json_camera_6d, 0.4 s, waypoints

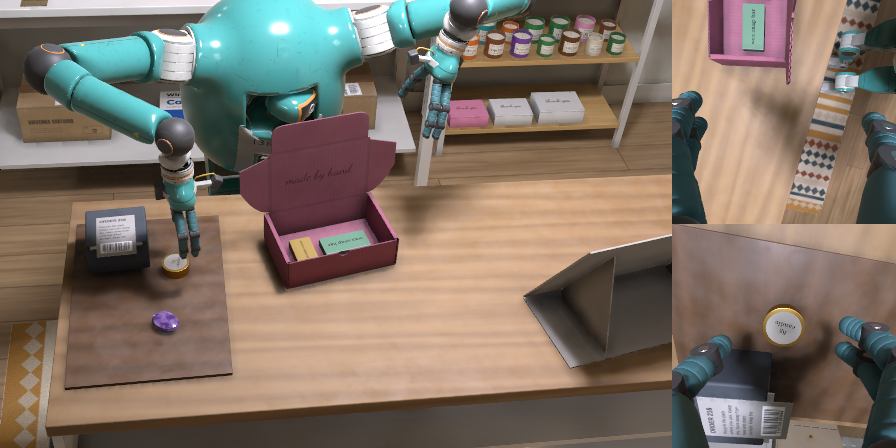R -302 18 1860, -5 75 66, 35 64 -69, 88, tips 0 -53 146, 12 53 147, -12 52 147. L 167 -230 1922, -37 77 52, -34 -63 70, 126, tips 0 75 145, 12 -74 147, -12 -74 147. Base. Camera 1373, 5 -74 -67
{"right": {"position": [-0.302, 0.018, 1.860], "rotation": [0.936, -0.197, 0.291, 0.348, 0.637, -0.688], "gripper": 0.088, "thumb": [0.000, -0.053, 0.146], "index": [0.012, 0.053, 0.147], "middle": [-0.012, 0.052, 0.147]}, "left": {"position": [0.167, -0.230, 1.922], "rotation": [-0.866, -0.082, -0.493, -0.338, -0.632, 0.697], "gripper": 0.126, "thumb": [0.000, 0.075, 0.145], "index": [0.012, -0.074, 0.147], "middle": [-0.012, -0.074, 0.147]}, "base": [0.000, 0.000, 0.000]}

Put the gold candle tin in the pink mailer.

{"right": {"position": [-0.323, 0.066, 1.895], "rotation": [0.936, -0.187, 0.299, 0.347, 0.637, -0.688], "gripper": 0.076, "thumb": [0.000, -0.048, 0.146], "index": [0.012, 0.046, 0.147], "middle": [-0.012, 0.043, 0.147]}, "left": {"position": [0.166, -0.229, 1.922], "rotation": [-0.866, -0.081, -0.494, -0.338, -0.633, 0.697], "gripper": 0.126, "thumb": [0.000, 0.075, 0.145], "index": [0.012, -0.073, 0.147], "middle": [-0.012, -0.073, 0.147]}, "base": [0.000, 0.000, 0.000]}
